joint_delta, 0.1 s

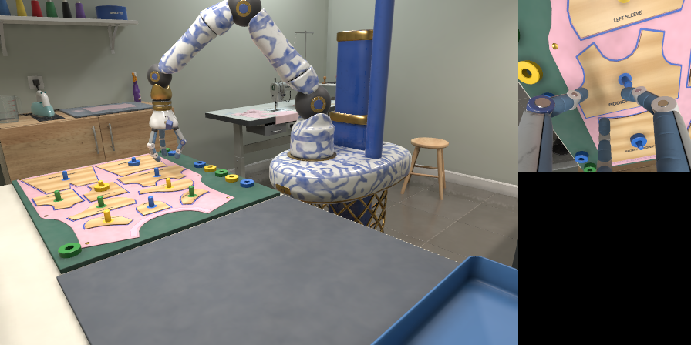R joints 30 31 -15 100 10 49 -4, 418 -315 80, 2 -2 -100, 71 -71 3, 52, tips 0 -34 147, 30 17 147, -30 17 147. Torso joints 478. Base. Camera 910 747 386, -61 -73 -32, -76 65 -3

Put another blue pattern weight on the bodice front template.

R533455492576496478453501t500500500i500500500m499500500 B500500500
